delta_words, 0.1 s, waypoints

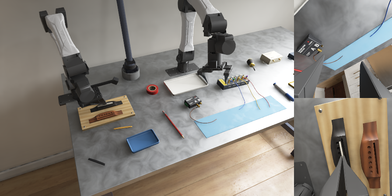R -198 657 672, 18 97 16, 41 7 -91, 2. L 315 576 726, 12 93 -36, 88 -27 -39, 75. Camera 699, 0 68 73, 100 0 0

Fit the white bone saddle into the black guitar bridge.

R right 1 near 1 tipaway 1 ccw 1 close 2
